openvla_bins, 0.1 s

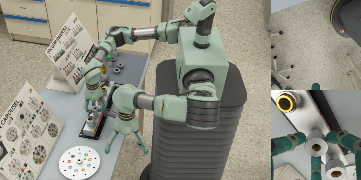R -203 92 1734, -1 73 68, 27 66 -70, 38, tips 0 -27 145, 24 14 146, -23 14 146. L -32 196 1299, -1 73 68, 0 -68 73, 142, tips 0 82 147, 71 -41 147, -71 -41 147. Base. Camera 2190, 1 -73 -68

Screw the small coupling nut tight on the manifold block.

128 128 128 128 97 100 72 128 128 128 128 128 128 127 128 128 128 128 128 128 128 128 255 128 128 128 128 128 128 128 128 128 128 128 128
